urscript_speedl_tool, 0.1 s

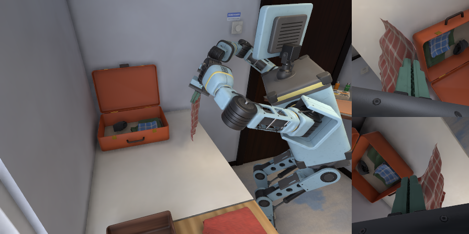R 134 452 1164, -43 90 5, 87 42 -24, 2. L 76 452 946, -38 90 19, -87 -42 24, 2. Base. Camera 773, -2 50 86, 100 3 0

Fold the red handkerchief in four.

speedl(in_tool([0.000, 0.000, 0.000, 0.00, 0.00, 0.00]), a=5) # right
rq_move(255) # right
speedl(in_tool([0.038, 0.000, -0.010, 0.00, 0.00, 0.00]), a=5) # left
rq_move(242) # left
set_base([0.000, 0.000, 0.00])
